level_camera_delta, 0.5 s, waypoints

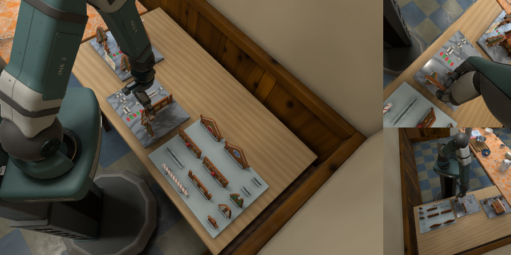R -86 819 482, 40 80 -45, -52 60 61, 0, tips 20 35 123, 19 50 107, 6 44 68. Base. Camera 998, 7 89 45, 100 -8 0

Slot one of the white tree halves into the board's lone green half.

R501548502498497501500t501503499i500500500m500500501 B500500500
